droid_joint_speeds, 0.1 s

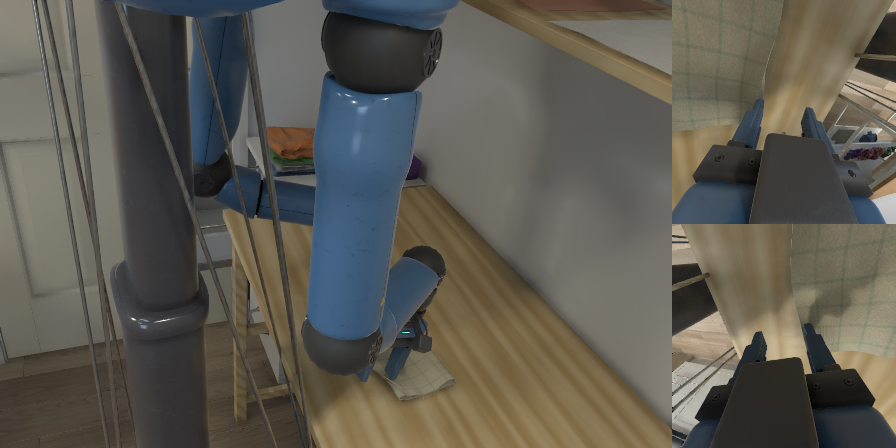R joints -38 -9 91 9 -95 -54, 246 -41 826, -27 -1 -96, 96 3 -27, 55. L joints -20 -18 98 6 -96 -68, 239 132 827, -27 -1 -96, -96 -3 27, 55. Torso joints 821. Base. Camera -234 -774 1665, 38 76 -52, 91 -41 7

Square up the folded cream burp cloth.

[-0.09, -0.07, 0.17, -0.10, 0.04, 0.10, 0.42, -0.08, -0.09, 0.18, -0.07, 0.07, 0.08, 0.42, 0.000, 0.000, 0.000, 0.00]
